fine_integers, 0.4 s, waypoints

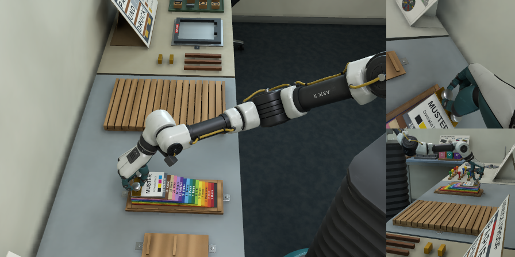R 490 -561 895, 0 0 -100, 98 -17 0, 10, tips 16 29 124, 16 63 126, 7 45 63, -10 42 56, -22 42 51. Base. Camera 747 57 1853, -41 -54 -74, -79 61 0
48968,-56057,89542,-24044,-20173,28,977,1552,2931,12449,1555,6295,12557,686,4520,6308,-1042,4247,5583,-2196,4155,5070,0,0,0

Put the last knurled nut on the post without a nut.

48957,-56058,88707,-24048,-20179,40,0,1690,4135,12145,1717,5186,12226,684,4525,6303,-1063,4272,5552,-2129,4065,5136,-6,-12,-1
